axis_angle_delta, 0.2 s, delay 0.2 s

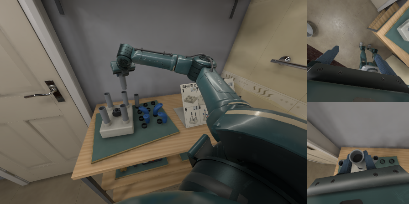R 665 -301 330, 75 -16 -64, -20 -98 0, 34. L 436 324 495, 0 0 -100, 0 -100 0, 110. Base. Head -41 36. Camera 96 -57 548, 61 -53 -58, -66 -75 0

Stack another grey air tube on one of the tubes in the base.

right position: 0.4 0.7 -1.2; rotation: 0.79 -0.57 0.23 0.4; gripper: 2.8
left position: 0.0 0.0 0.0
base: 0.0 0.0 0.0
